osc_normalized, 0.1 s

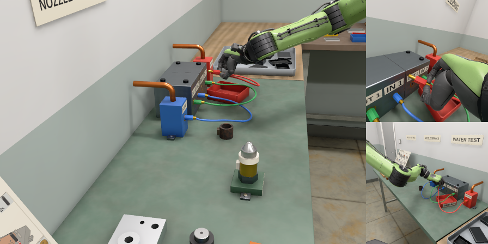R 412 -602 977, 38 -32 -87, -19 -95 27, 0, tips 18 35 106, 19 54 108, 6 45 63, -10 43 56. Base. Camera 922 508 1417, -28 -85 -45, -94 34 -5

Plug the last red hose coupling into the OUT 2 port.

[-0.018, -0.019, -0.028, 0.040, 0.005, -0.107, 1.00, 0.000, 0.000, 0.000, 0.000, 0.000, 0.000, 0.000, 0.000, 0.000, 0.000, 0.000, 0.000, 0.000, 0.000, 0.000]
